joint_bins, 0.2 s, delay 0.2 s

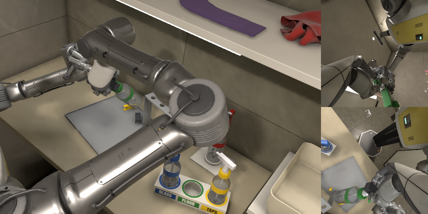R joints 111 43 -73 117 115 -65 -103, 512 102 366, 56 50 -67, -75 -5 -66, 17, tips 16 32 134, 26 65 135, 7 66 135, -11 47 60. L joints 26 45 -14 100 -16 72 58, 503 187 369, 17 -98 -4, 63 14 -76, 2, tips 16 -37 133, 18 -62 135, 7 -48 68, -11 -47 60. Torso joints 714. Base. Camera 29 -606 976, 55 55 -63, 76 -65 10

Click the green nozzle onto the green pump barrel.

128 128 128 128 128 128 128 4 128 128 128 128 128 128 128 128 128 128 128 128 128 128 128 128 128 128 128 0 128 128 128 128 128 128 128 128 128 128 128 128 128 128 128 128
